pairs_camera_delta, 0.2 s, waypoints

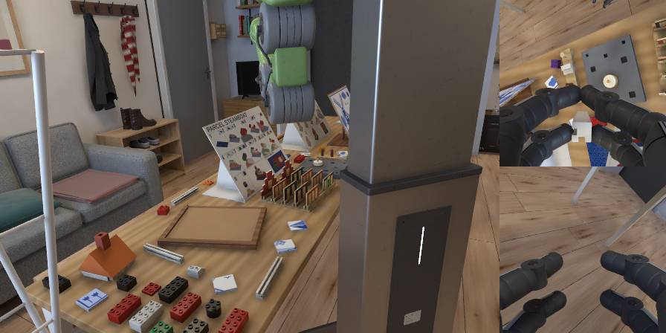R 599 161 1340, 0 9 100, 75 -66 6, 29, tips 18 -23 147, 18 22 147, -18 22 147, -18 -22 147. L 190 -292 1262, 59 69 42, -57 73 -39, 0, tips 19 4 146, 18 -9 146, -18 -15 146, -18 14 146. Base. Camera 1278, -7 -94 -34

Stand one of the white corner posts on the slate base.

R: position x=-1 y=+0 z=+0 rotation rx=+0.2 ry=-0.2 rz=-0.5 grip=+1 thumb thumb_x=+0 thumb_y=+0 thumb_z=+0 index index_x=+0 index_y=+0 index_z=+0 middle middle_x=+0 middle_y=+0 middle_z=+0 ring ring_x=+0 ring_y=+0 ring_z=+0 | L: position x=+117 y=+158 z=-3 rotation rx=-10.8 ry=-15.5 rz=+5.0 thumb thumb_x=+0 thumb_y=-3 thumb_z=-1 index index_x=+0 index_y=+3 index_z=-1 middle middle_x=+0 middle_y=+3 middle_z=-1 ring ring_x=+0 ring_y=-4 ring_z=-2 | base forward=+0 left=+0 turn_left=+0.0
